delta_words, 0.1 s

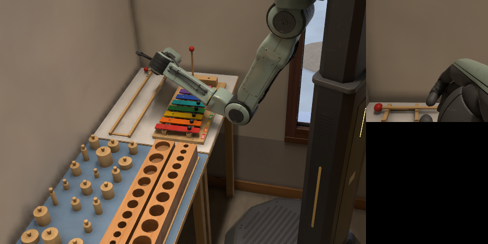R -170 975 1704, -34 80 50, 58 -24 77, 7, tips 22 37 128, 24 75 130, 8 52 89, -13 49 79. Base. Camera 1814, -5 60 80, 100 8 0

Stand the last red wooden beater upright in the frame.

R left 9 down 7 away 25 tipnear 4 ccw 3 tipright 8 open 1t500499500i500499500m500500500r500500500 B500500500
